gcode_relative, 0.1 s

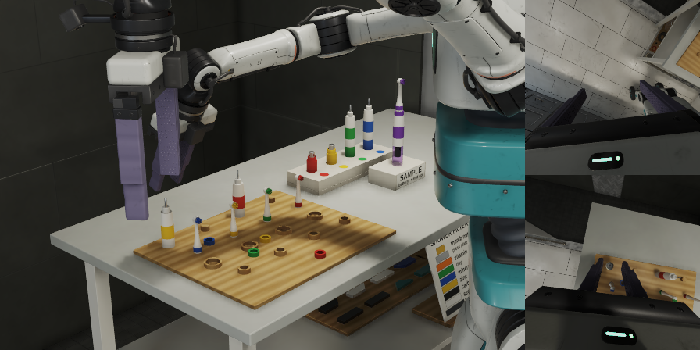R 643 -197 152, 35 -22 -91, -53 -85 0, 44. L 471 422 392, 0 0 -100, 0 -100 0, 128. Base. Camera 178 1340 769, 16 -92 -36, -99 -17 -2

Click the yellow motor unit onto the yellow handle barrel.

T1 G91 G1 X0.5 Y0.3 Z-5.3
